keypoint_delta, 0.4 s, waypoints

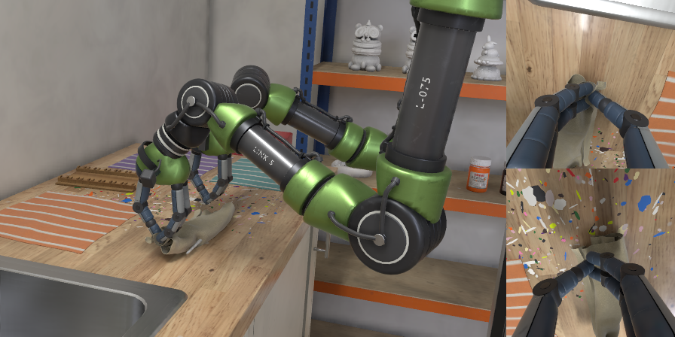R -73 371 1124, -4 100 1, 94 4 -34, 0, tips 0 -4 145, 12 3 147, -12 3 147. L -138 371 922, -3 100 2, -97 -3 25, 0, tips 0 6 146, 12 -6 147, -12 -7 146. Base. Camera 1330, 1 27 96, 100 -5 0

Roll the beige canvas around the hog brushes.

R505492499498500499498500499t500502499i500499499m500499499 L506492499496500499496500499t500482490i500516493m500512495
